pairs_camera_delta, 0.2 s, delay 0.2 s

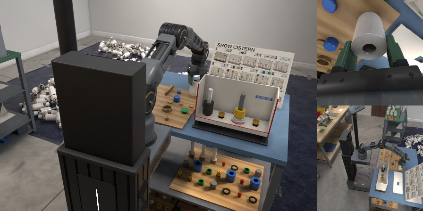R 204 -130 1497, -3 88 48, 94 -13 30, 56. Base. Camera 701, 3 -87 -48

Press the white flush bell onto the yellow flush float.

position x=+35 y=-48 z=-68 rotation rx=+0.1 ry=+4.6 rz=+2.5 grip=-10 | base forward=+0 left=+0 turn_left=+0.0
